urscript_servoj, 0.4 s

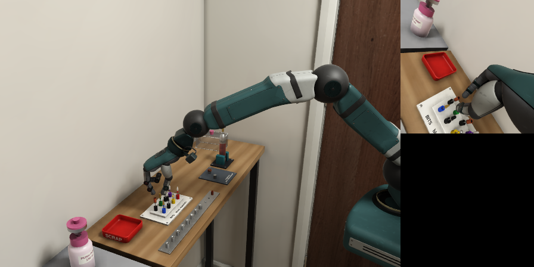R joints -38 38 77 28 0, 596 436 77, 0 0 -100, 79 62 0, 6, tips 15 32 125, 16 62 126, 7 44 71. Torso joints 475. Camera -140 1071 661, 62 -69 -39, -74 -67 0
servoj([-0.6605, 0.6672, 1.3421, 0.4842, -0.0038])
rq_move(239)
set_thumb([0.015, 0.032, 0.125])
set_index([0.016, 0.062, 0.126])
set_middle([0.007, 0.044, 0.071])
set_torso([0.475])

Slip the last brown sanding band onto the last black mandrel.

servoj([-0.5889, 0.4626, 1.6800, 0.3543, -0.0060])
rq_move(232)
set_thumb([0.015, 0.030, 0.125])
set_index([0.016, 0.063, 0.126])
set_middle([0.007, 0.044, 0.074])
